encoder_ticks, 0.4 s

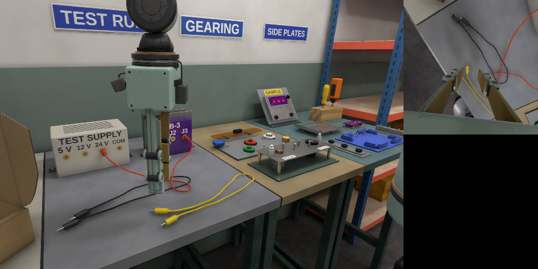R joints 28 48 111 -2 20 9, 668 -346 89, 1 -2 -100, -58 -81 1, 48. Torso joints 225. Base. Camera 841 133 355, -48 -82 -31, -86 50 1
2368,2597,3314,2026,2272,2153,48,225,0,0,2048

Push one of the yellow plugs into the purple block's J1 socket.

2361,2612,3324,2048,2255,2090,48,225,0,0,2048
